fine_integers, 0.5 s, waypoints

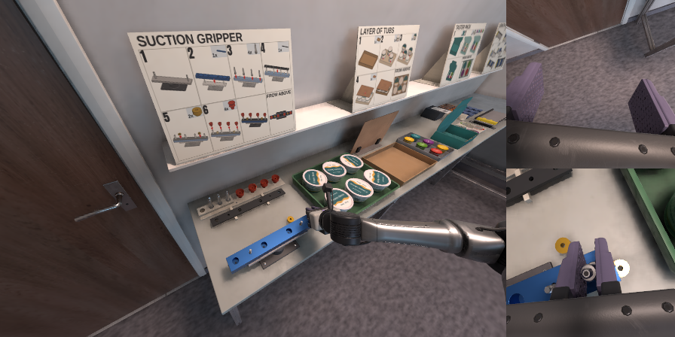R 475 -378 100, 73 -13 -68, -18 -98 0, 13. L 294 457 370, 62 -4 -79, -34 -91 -22, 94. Base. Head -24 42. Camera 237 -34 640, 68 -30 -67, -41 -91 0
47546,-37840,10038,27987,-2534,12318,1313,29352,45666,36977,-28161,6128,-9868,9400,0,0,0,-4180,7290

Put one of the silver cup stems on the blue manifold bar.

47548,-37839,10037,27985,-2529,12317,2613,29372,45661,36961,-28161,6128,-9869,9400,-1,-20,0,-4165,7297
